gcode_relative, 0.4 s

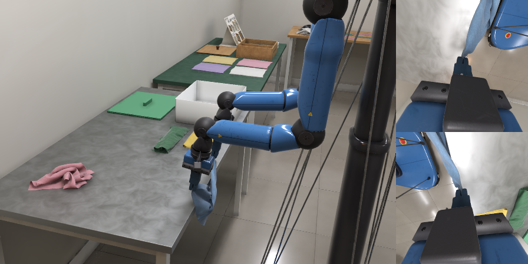R 425 -91 879, 14 4 -99, 99 0 14, 2. L 425 191 879, 15 -3 -99, -99 -1 -15, 2. Base. Camera 62 1422 1612, 26 -89 -38, -96 -29 4

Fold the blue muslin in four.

T1 G91 G1 X42.7 Y3.6 Z-6.2 A0.0 B0.6 C0.0 S5.6
T2 G91 G1 X42.5 Y4.3 Z-6.5 A-0.1 B0.4 C0.0 S0.0
